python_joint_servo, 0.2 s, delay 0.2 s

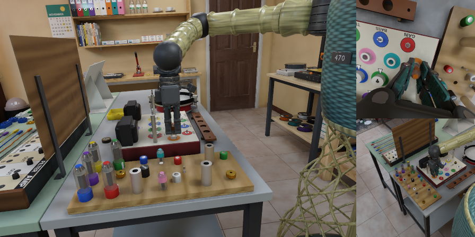R joints 93 48 75 119 -94 -78 76, 625 -153 91, 0 -1 -100, 7 100 -1, 16. Torso joints 667. Base. Camera 658 527 361, -7 -94 -33, -99 9 -6
arm.servo_j([1.629, 0.838, 1.304, 2.085, -1.646, -1.366, 1.323])
arm.gripper.move(0.016)
torso.move(0.667)
base.move(0.000, 0.000, 0.000)

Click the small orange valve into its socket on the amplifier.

arm.servo_j([1.595, 0.837, 1.315, 2.077, -1.671, -1.364, 1.321])
arm.gripper.move(0.009)
torso.move(0.669)
